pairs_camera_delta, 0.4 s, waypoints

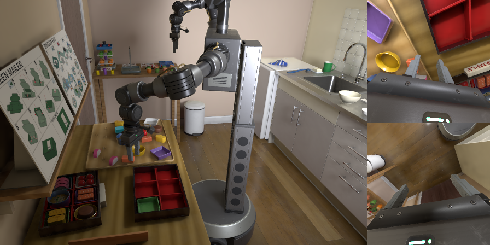R -58 -533 2039, -2 90 43, -11 43 -90, 110. L -220 144 1235, -1 90 43, -40 39 -83, 43. Base. Camera 753, 2 -90 -43

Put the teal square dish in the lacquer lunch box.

R: position x=+0 y=+0 z=+0 | L: position x=-51 y=-60 z=+128 rotation rx=-0.2 ry=+20.5 rz=+9.9 | base forward=+0 left=+0 turn_left=+0.0
